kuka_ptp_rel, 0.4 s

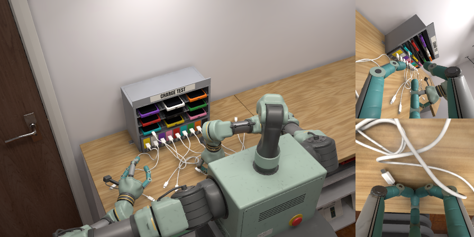R joints 61 22 -78 112 108 -123 -115, 403 -52 -1, 0 0 -100, -45 -89 -1, 0, tips 0 -11 130, 9 5 130, -1 1 131. L joints 45 80 -91 129 -74 -42 -27, 445 244 150, 82 -58 0, 0 0 100, 44, tips 0 30 147, 26 -15 146, -26 -15 146. Torso joints 392. Base. Camera -544 495 1253, 69 -30 -66, -42 -91 -3

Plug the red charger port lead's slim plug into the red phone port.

R: PTP_REL {A1 0.50, A2 0.36, A3 -1.63, A4 3.54, A5 0.48, A6 -0.02, A7 3.67}
L: PTP_REL {A1 -0.03, A2 0.04, A3 -0.01, A4 0.03, A5 -0.05, A6 -0.05, A7 0.04}
L: GRIP(43.5)
